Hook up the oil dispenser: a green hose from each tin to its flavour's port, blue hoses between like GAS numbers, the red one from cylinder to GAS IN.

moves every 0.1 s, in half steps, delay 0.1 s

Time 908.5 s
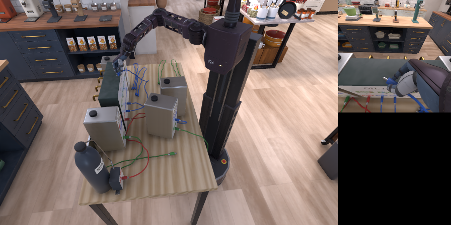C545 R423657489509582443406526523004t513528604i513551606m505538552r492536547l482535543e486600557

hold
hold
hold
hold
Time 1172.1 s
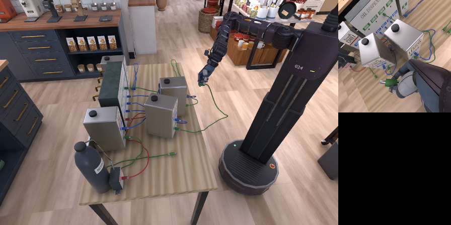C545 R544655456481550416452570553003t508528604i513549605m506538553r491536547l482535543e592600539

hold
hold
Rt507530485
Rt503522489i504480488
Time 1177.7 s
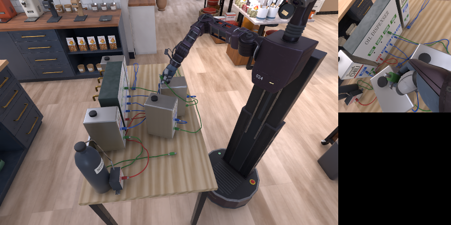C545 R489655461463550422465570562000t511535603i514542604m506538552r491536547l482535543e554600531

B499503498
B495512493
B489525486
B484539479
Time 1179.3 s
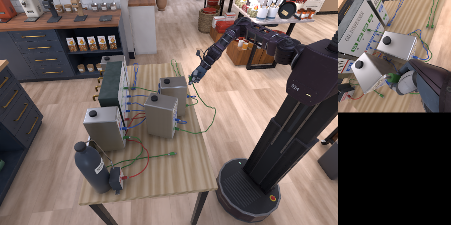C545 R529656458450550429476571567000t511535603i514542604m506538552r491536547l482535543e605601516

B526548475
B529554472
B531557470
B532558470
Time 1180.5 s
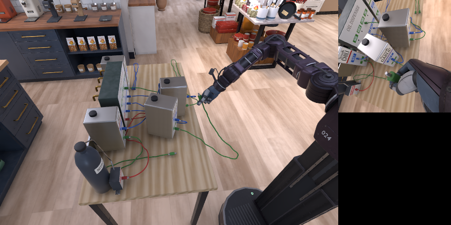C545 R536655416435550443492570571000t511535603i514542604m506538552r491536547l482535543e623600458

hold
hold
hold
hold
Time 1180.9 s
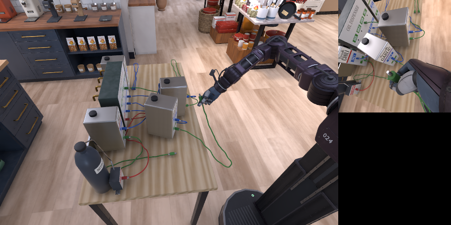C545 R536655416435550443492570571000t511535603i514542604m506538552r491536547l482535543e624600454

hold
hold
hold
hold
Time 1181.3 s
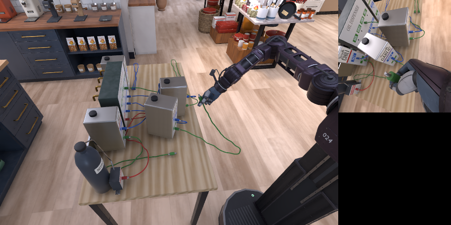C545 R537655415435550443492570571000t511535603i514542604m506538552r491536547l482535543e624600454

hold
hold
hold
hold
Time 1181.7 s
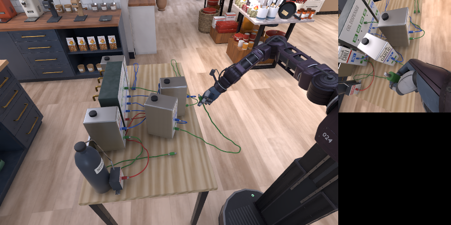C545 R537655415435550443492570571000t511535603i514542604m506538552r491536547l482535543e624600454

hold
hold
hold
hold
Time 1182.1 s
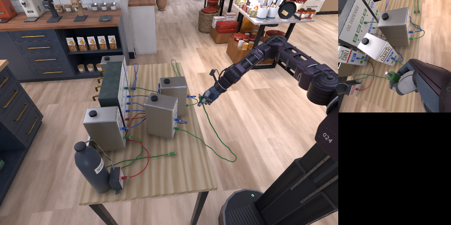C545 R537655415435550443492570571000t511535603i514542604m506538552r491536547l482535543e624600454

hold
R499500494502498500500
R488506488506492501500
R466518474515482503500
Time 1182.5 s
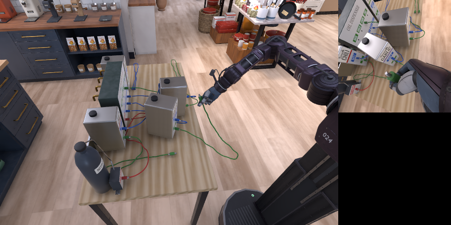C545 R536655415436551443492570571000t511535603i514542604m506538552r491536547l482535543e623601454

R444532454525470505500
R428544434536458507500
R419550416541450512500t503513495i502487494
R420550401542444518500t504516493i503485492e398536446
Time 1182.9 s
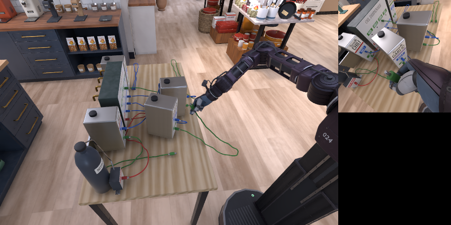C545 R525663405447560439471554579000t511535603i514542604m506538552r491536547l482535543e611605450

R429544395539446523500t504519491i503482490e405526441
R443532405533452522500t505521489i503480488
R464522429524466518500t506523488i504478487
R482512461512480510500t507524487i504477485
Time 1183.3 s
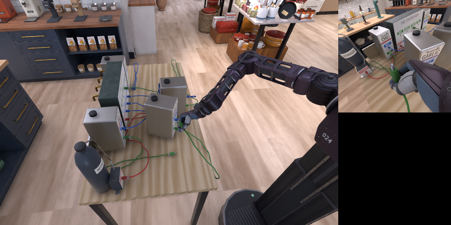C545 R511672386460569439437528573000t509537602i515540603m506538552r491536547l482535543e592612439

R497502484
R502498498500498502500t507515492i502488492
Rt506507497i501497499
hold
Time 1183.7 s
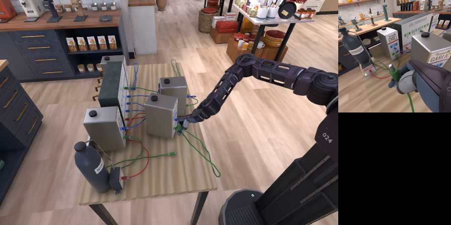C545 R510673383462569439432524570000t509544599i517530598m506538552r491536547l482535543e588614436

hold
Rt506505498i501497498
Rt505501501i500501501
R504502497
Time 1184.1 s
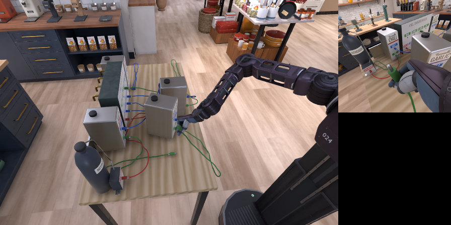C545 R510673383462569439433524570000t508543599i516532600m506538552r491536547l482535543e588614436

R504512497e500512500
R502526498t506503499e500526500
R502540498i500498499e500538500
R502550498e498544498
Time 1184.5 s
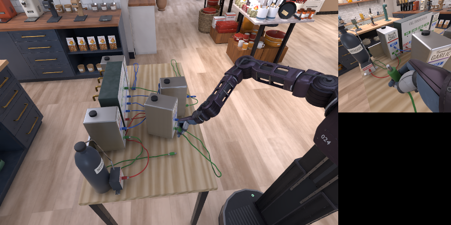C545 R510677383462569439433524570000t508543600i516533601m506538552r491536547l482535543e588616436

R502552498e500548498
R502538498t506504499i501497499e500540500
R502536498t506506498i501496498e500538502
R502542500t506507497i501494497e500542502
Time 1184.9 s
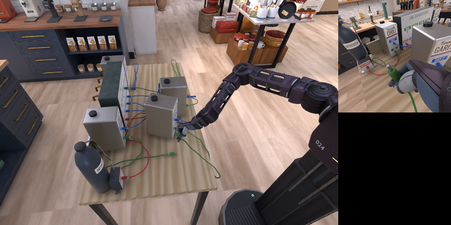C545 R510686383462569439433524570000t508543600i516533601m506538552r491536547l482535543e588625436

R502548500t506503499i500498499e500548500
R502544500e502546502
R502542498t506505499i501498499e502544502
R502538498t506506498i501496498e500542502
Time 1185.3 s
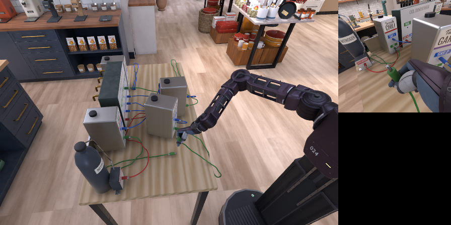C545 R510696383462569439433524570000t508543600i516532601m506538552r491536547l482535543e588634436

R502542498t506504499i500498499e500544500
R502542498i499499499e500544502
R502540498i500498499e502544502
R502530498e503538504
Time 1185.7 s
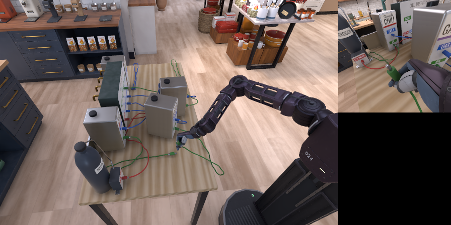C545 R510705383462569439433524570000t508543600i516533601m506538552r491536547l482535543e588643436

R504516499i500497499e503524504
hold
hold
Rt506505499i501496498
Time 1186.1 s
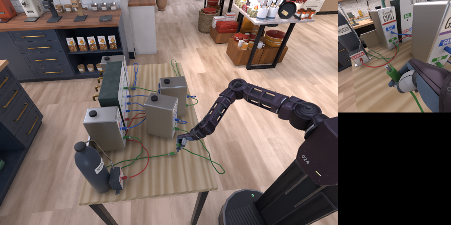C545 R510708383462569439433524570000t508543600i516533601m506538552r491536547l482535543e588648436

Rt506505498
Rt506506498i501495497
R500500498t506507497
R499504496i501494497
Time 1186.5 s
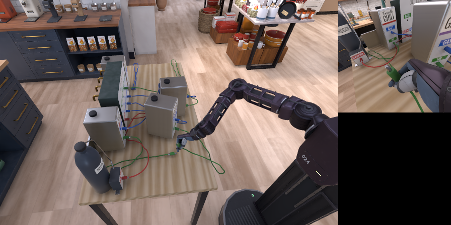C545 R510708383462569439433524570000t508543600i516533601m506538552r491536547l482535543e588648436

R497508494502500502500t506508497i501494497
R494516491504498501500
R490522490505498503500t506509496i501493495
R485530487507498503500i502492495
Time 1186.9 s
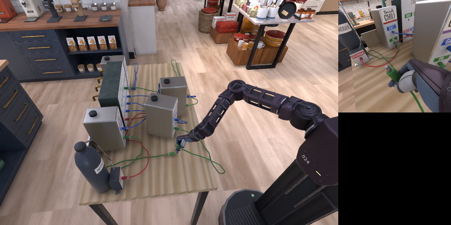C545 R509710382462570440432522570000t508543600i516533601m506538552r491536547l482535543e587649435

R482536483507498505500t507510495
R480544479509498504500
R475548478511500506500t507510495i502492495
R473552477511502506500t507512494i502491494
